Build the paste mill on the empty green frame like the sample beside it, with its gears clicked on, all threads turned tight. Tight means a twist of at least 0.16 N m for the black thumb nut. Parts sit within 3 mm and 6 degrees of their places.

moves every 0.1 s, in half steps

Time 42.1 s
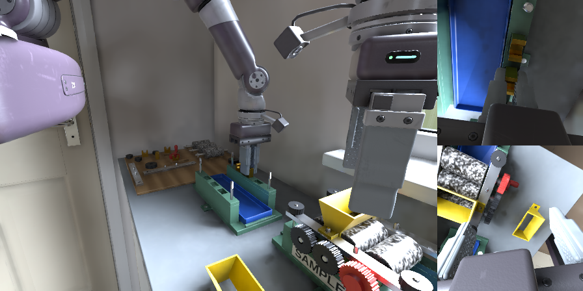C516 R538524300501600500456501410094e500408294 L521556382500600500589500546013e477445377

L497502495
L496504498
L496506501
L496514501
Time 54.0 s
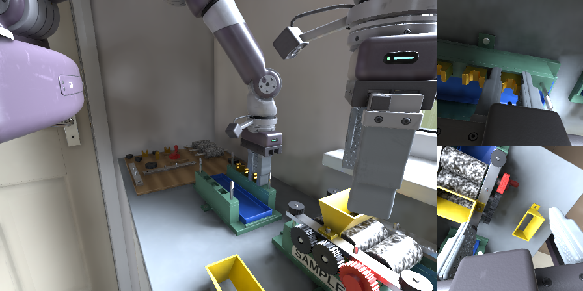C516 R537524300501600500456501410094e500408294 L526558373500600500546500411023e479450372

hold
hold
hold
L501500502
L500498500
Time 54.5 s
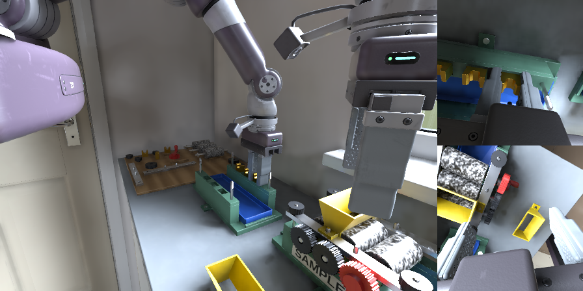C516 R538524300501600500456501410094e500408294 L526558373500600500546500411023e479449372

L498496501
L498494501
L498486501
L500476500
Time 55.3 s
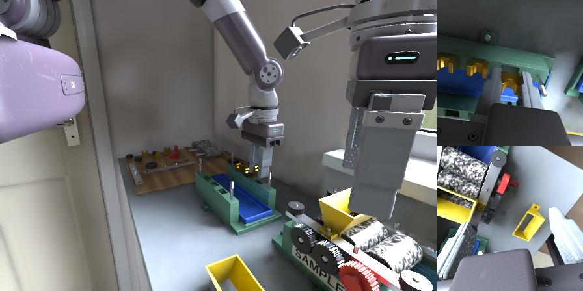C516 R537524300501600500456501410094e500408294 L526553373500600500546500411023e478445372

hold
hold
hold
hold
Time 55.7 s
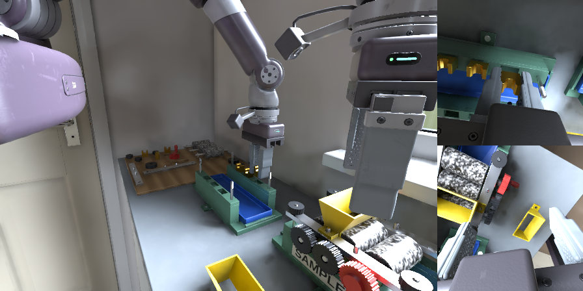C516 R538524300501600500456501410094e500408294 L526553373500600500547500411023e478445372

L494498502
hold
hold
L497502499
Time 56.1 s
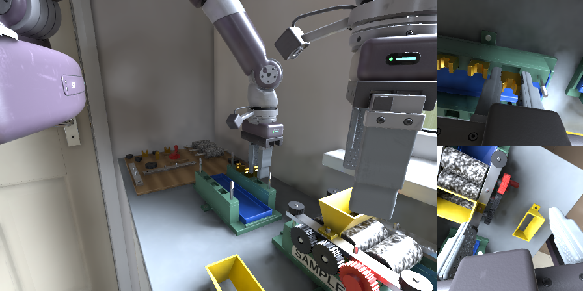C516 R538524300501600500456501410094e500408294 L526553373500600500547500411023e478445372

L497506499
L497506499
L497506499
L497508499
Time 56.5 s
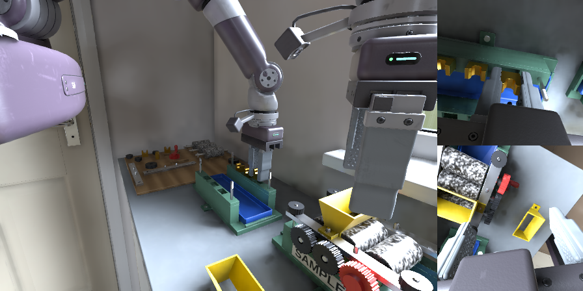C516 R538524300501600500456501410094e500408294 L526555373500600500547500411023e478447371

L498508501
L496504501
L494502502
L493500500
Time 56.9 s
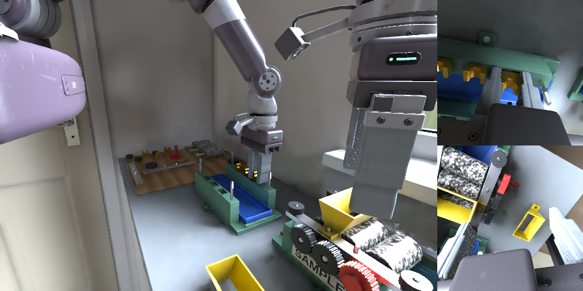C516 R538524300501600500456501410094e500408294 L526557373500600500547500411023e479448371

L493498500
L496500501
L498502501
L499510503
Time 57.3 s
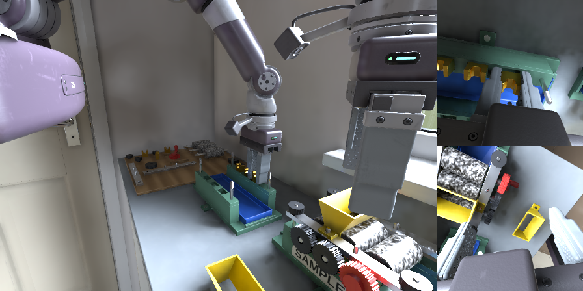C516 R538524300501600500456501410094e500408294 L525557373500600500546500411023e479448371

L498520501
L498526501
L498532501
L498532501
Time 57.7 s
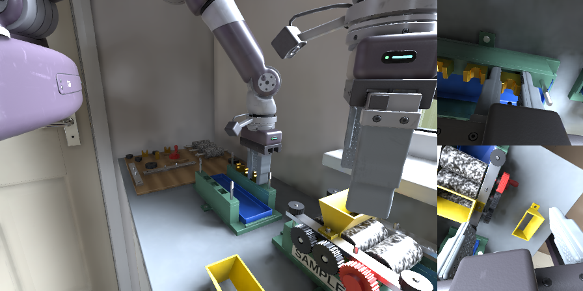C516 R537524300501600500456501410094e500408294 L525557373500600500546500411024e479449372

hold
L496528501
hold
L494524499
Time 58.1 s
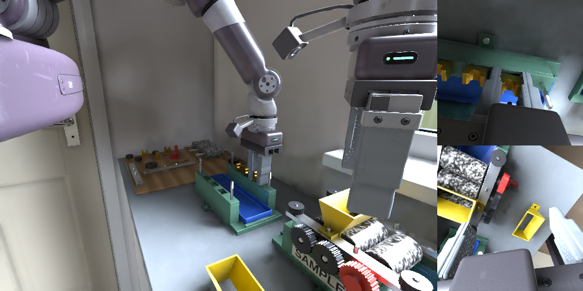C516 R537524300501600500456501410094e500408294 L526558373500600500546500411023e479450372

L494516499
L494506499
L494490499
L494474499
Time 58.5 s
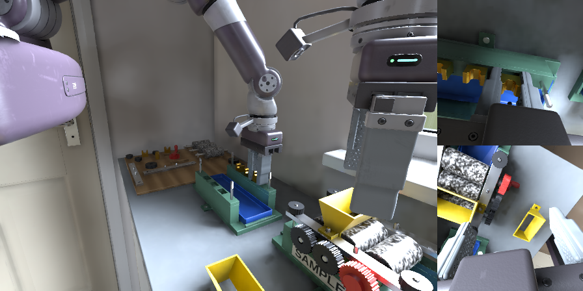C516 R538524301500600500456500410094e500408294 L526557373500600500547500411023e479448372

L497468499
L496474501
L497486502
hold
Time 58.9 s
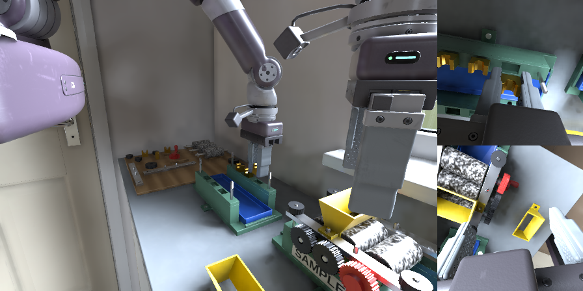C516 R538524300501600500456501410094e500408294 L525552373500600500546500411023e478444371

L498498501
hold
hold
hold
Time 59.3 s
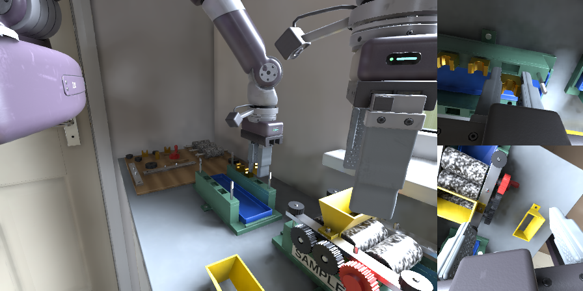C516 R538524300501600500456501410094e500408294 L526552373500600500547500411023e478444371

R496498501 L496486501
L493474504500498500500
L482472516500490500500
L470478531500482500500
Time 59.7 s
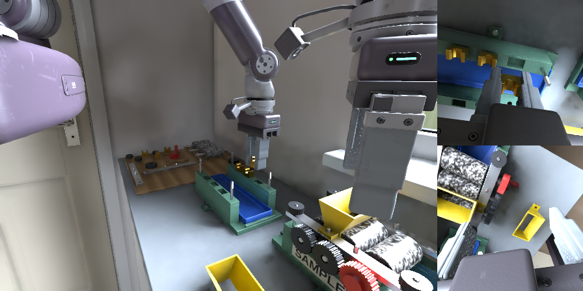C516 R538524300501600500456501410094e500408294 L523548375500600500551500414023e476440372

L457490547501474502500
L446504559501468502500
L441512563500466500500
L441512563500466500500
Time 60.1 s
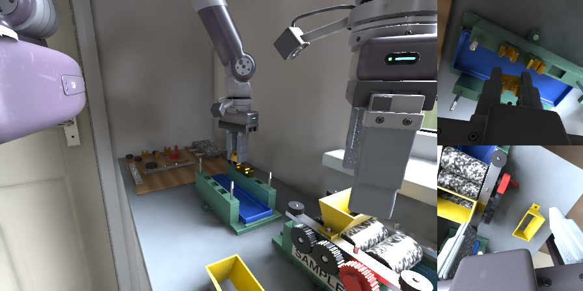C516 R538524300501600500456501410094e500408294 L512549388500600500570500429023e473435380

L441512563502466499500
L441512563503466501500
L441512563501466502500
L441514563500464500500
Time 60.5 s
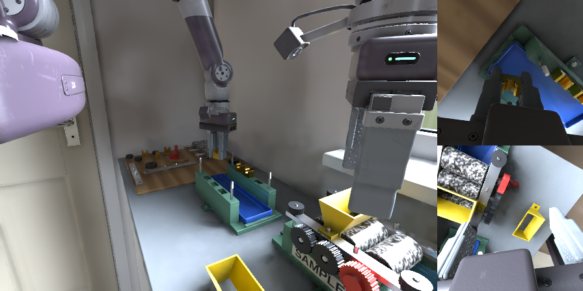C516 R538524300501600500456501410094e500408294 L499552402500600500586500450023e468434390

L442512562500464500500
L441512563501466502500
L442512564501466502500
L442512562502466499500
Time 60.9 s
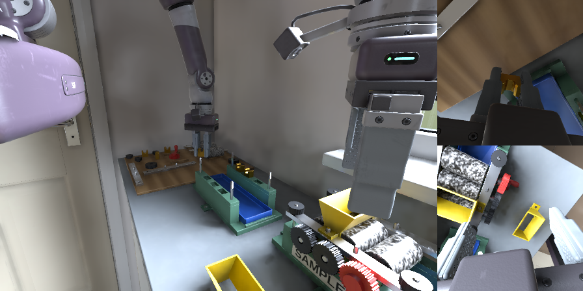C516 R538524300501600500456501410094e500408294 L487555416500600499597500474023e463434401

L441512563502464499500
L441514563501464502500
L441514563501466502500
L443512563503466501500
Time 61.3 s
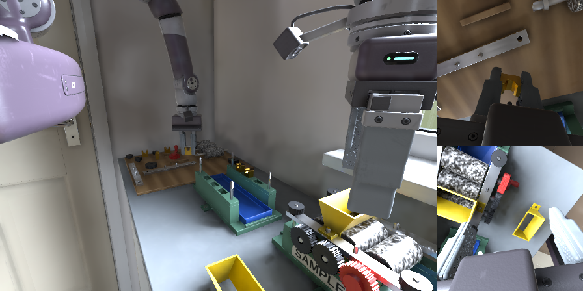C516 R537524301501600500456501410094e500408294 L474559430500600500600500501023e456436412

L443512563501466502500
L444514561501466502500
L448512556502468499500
L457510547502474499500
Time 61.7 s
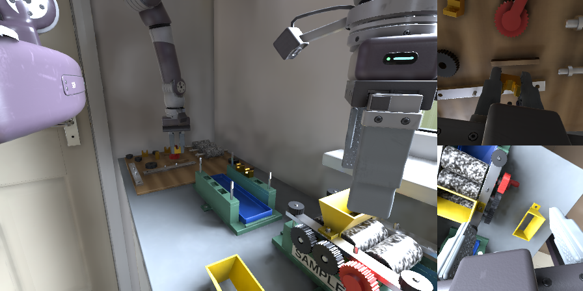C516 R537524301501600500456501410094e500408294 L462562443500600500597500526023e447439422

L475514528501486502500
L489518512501494502500
hold
hold
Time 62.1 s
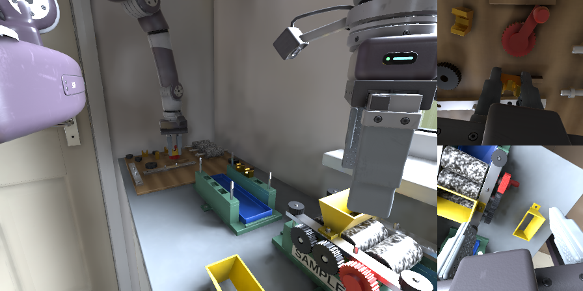C516 R538524301501600500456501410094e500408294 L460565446499600500595500530023e445442425

L499498498
hold
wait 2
L501498497
L502498496
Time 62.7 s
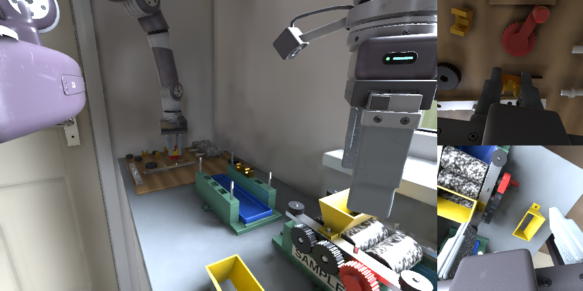C516 R537524301501600500456501410094e500408294 L460565446499600500595500530023e445443425

hold
hold
hold
L498508501
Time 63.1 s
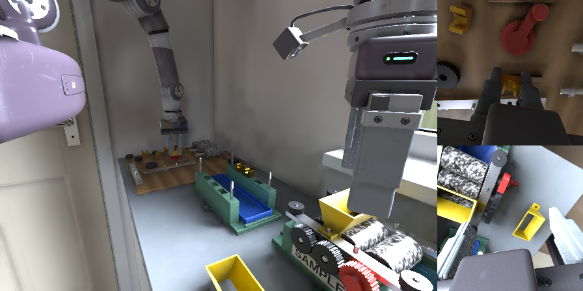C516 R537524301501600500456501410094e500408294 L461565445500600500595500530023e445443425

L498518501
L498522501
L498518501
L497514499
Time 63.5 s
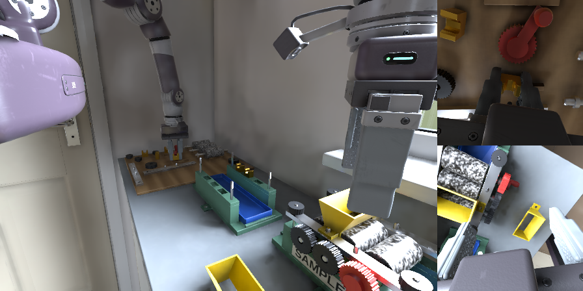C516 R537524301501600500456501410094e500408294 L460570446499600500595501530023e446447426

L499512498
hold
hold
hold
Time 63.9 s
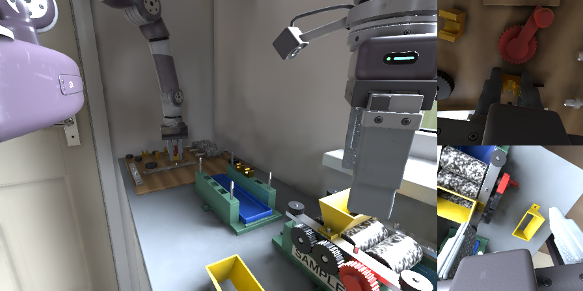C516 R537524300501600500456501410094e500408294 L461570446500600500595500530023e446448426

hold
L497504499
L497500499501500502510
L497498499500500500509
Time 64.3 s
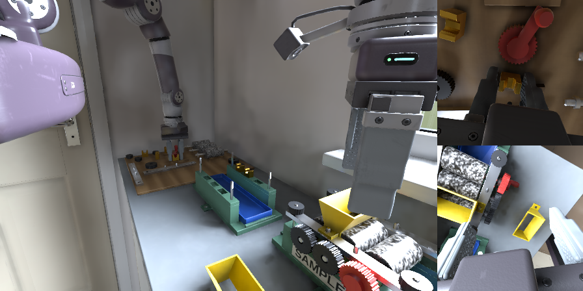C516 R538524301501600500456501410094e500408294 L461570446500600500595500530033e446447426

hold
hold
hold
hold
hold
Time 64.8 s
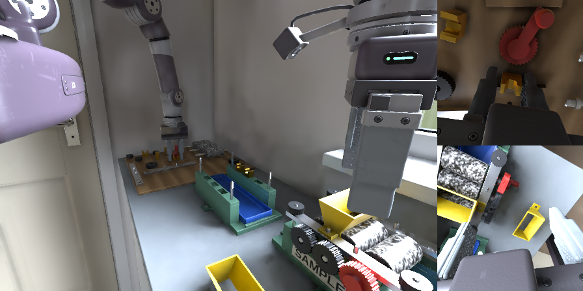C516 R537524301501600500456501410094e500408294 L460570446500600500595500530032e446447426

L499488498
L499476498
L499458498
L498446497
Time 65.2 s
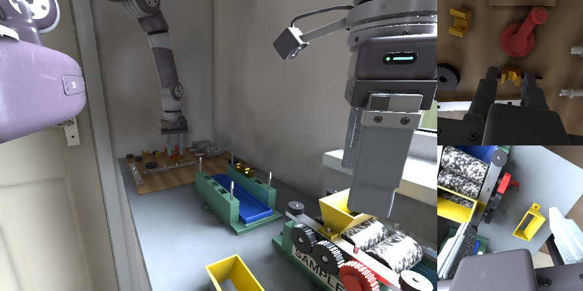C516 R537524301501600500456500410094e500408294 L460563446500600500595500530032e445443425

L499452496
L499468496498500501506
L499490498
L500508500
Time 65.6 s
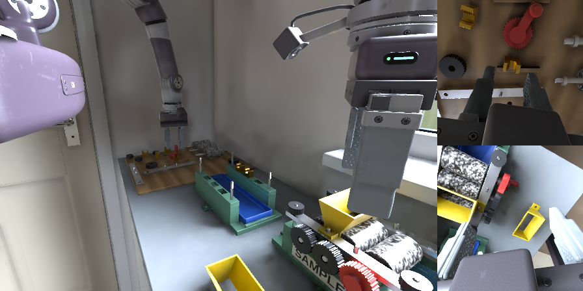C516 R537524300501600500456501410094e500408294 L460558445500600500595500530038e444437424

hold
hold
hold
L496498498
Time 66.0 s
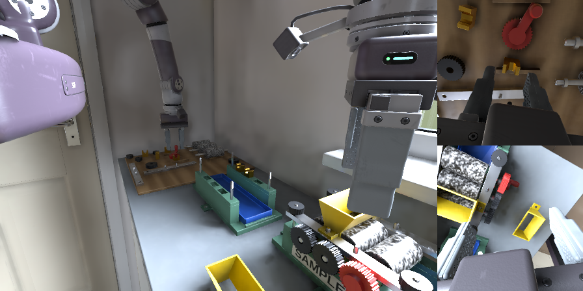C516 R537524301501600500456501410094e500408294 L461559446500600500595500530038e444438424

hold
hold
hold
L502508499
L502520499
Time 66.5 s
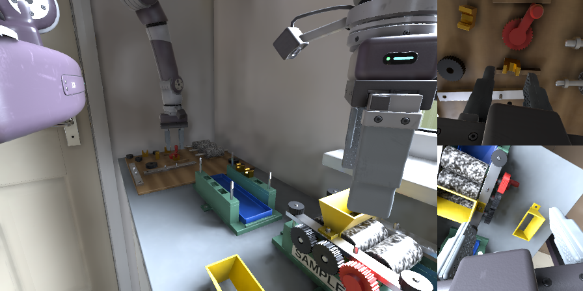C516 R537524301501600500456501410094e500408294 L461560445500600500595500530038e444438424

L502532499
L502538499502498499500
L501532497
L498522497
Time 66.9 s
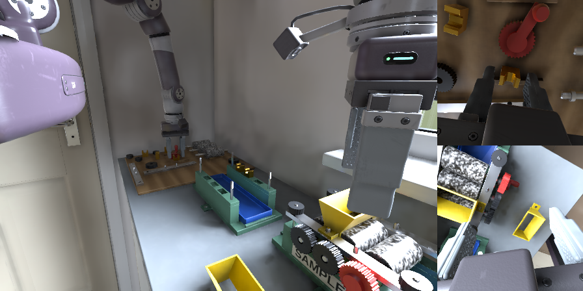C516 R537524301501600500456501410094e500408294 L461567445500600500595500531038e446445425

L499512498
hold
hold
L497498499500500500462
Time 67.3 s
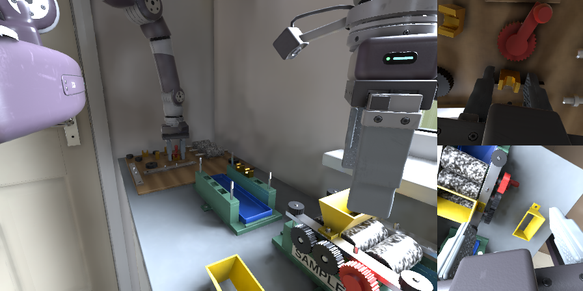C516 R537524301501600500456501410094e500408294 L461569445500600500595500531038e446447426

hold
L499498498
hold
hold
hold
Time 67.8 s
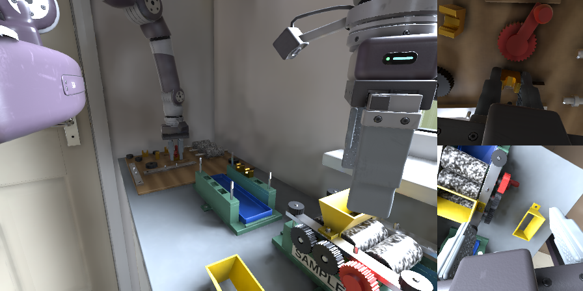C516 R537524301501600500456501410094e500408294 L461569445500600500595500531023e446447426

L499484498
L501470494500502500500
L516462480500510500500
L531460463500520500500
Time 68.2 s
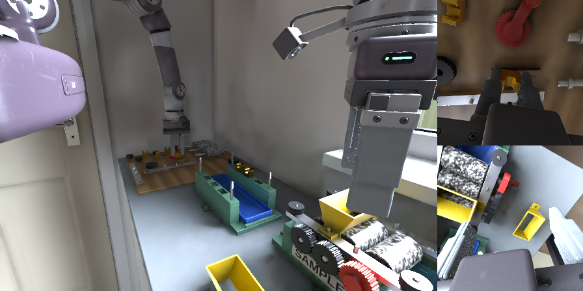C516 R537524301501600500456500410094e500408294 L464563443500600500597500526023e447442424

L543468448500528500500
L550478438498534501500
L555482435498536501500
L558482436499536498500
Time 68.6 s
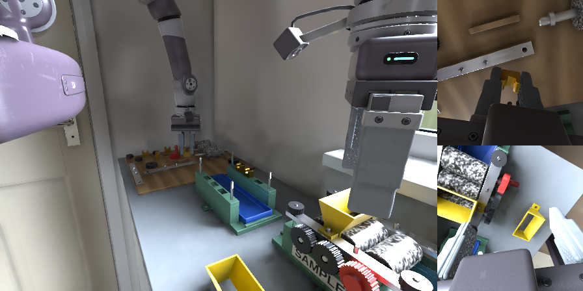C516 R538524301501600500456500410094e500408294 L476558429499600501600501501023e454437414

L555482435499536498500
L554482436499536498500
L555482435499536498500
L555482435498536501500
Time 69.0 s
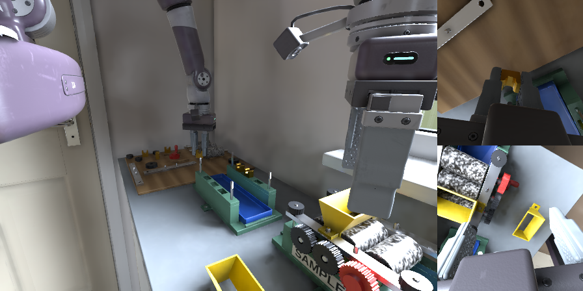C516 R537524301501600500456501410094e500408294 L488555415499600501596501473023e462434402

L558482436498536501500
L557482437499536498500
L555482435499536498500
L557482437499536498500
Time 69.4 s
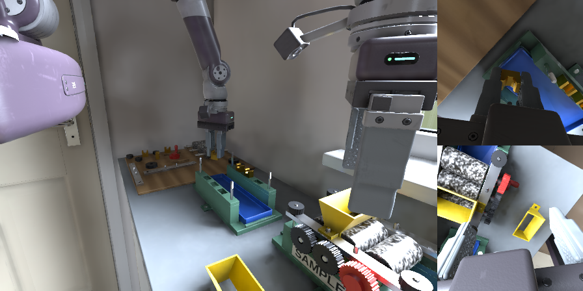C516 R538524300501600500456501410094e500408294 L501551401500600501586501448023e467433391

L557482437497536499500
L558482436497536499500
L557482437499536498500
L557482437500536500500
